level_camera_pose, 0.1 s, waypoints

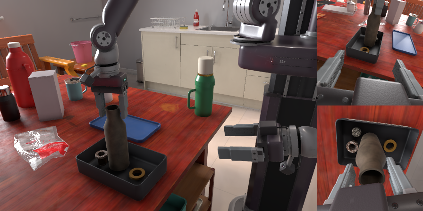R -146 305 629, 1 100 1, 97 -1 -25, 61. L 161 324 489, -90 21 37, 38 0 93, 94. Base. Camera 1252, -1 41 91, 100 3 0
R463576407501600501597499475061 L540581372410521537538500593094 B500500500

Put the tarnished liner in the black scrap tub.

R464576407501600500597499475061 L540581372410521538539499592094
